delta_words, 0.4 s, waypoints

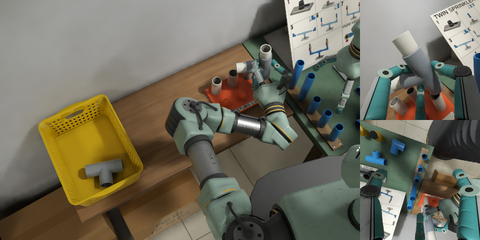R 414 983 615, 0 100 0, -96 0 -26, 142, tips 0 -82 147, 71 41 147, -71 41 147. L 220 1061 735, -12 3 99, 99 -11 12, 45, tips 0 33 145, 17 -16 144, -32 -16 147. Base. Camera 1223, -3 89 46, 100 3 0

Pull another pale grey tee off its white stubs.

R right 0 tipaway 0 L left 25 down 5 near 11 cw 11 tipright 37 close 15t500473488i474517482m537521479 B500500500
